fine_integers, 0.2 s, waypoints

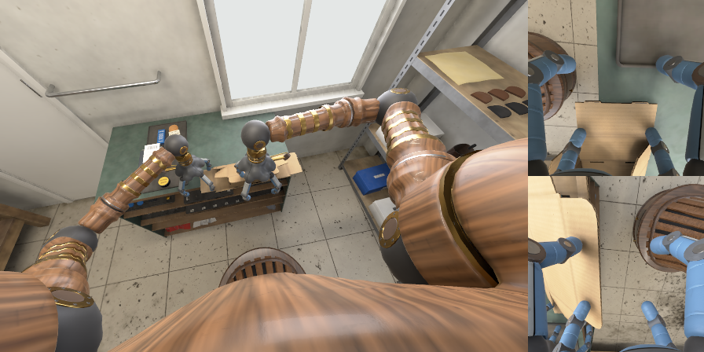R 448 -67 174, 0 1 -100, -74 67 0, 130, tips 0 -74 179, 75 0 179, 0 75 179, -74 0 178. L 604 216 23, 2 3 -100, 68 74 3, 149, tips 0 84 178, 84 0 179, 1 -85 179, -84 1 179. Base. Camera 99 -15 840, 49 -11 -87, -22 -98 0
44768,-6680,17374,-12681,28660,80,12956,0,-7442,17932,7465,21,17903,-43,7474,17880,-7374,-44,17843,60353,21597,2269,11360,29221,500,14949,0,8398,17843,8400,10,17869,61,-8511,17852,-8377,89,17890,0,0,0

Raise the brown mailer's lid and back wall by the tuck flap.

46719,-7118,19374,-12720,28704,81,12901,0,-7373,17920,7499,-48,17854,-108,7402,17954,-7252,53,17921,60386,21590,1385,11300,29346,691,13459,0,8242,17914,8399,-6,17876,-341,-7809,17953,-8076,178,17995,-22,-25,6
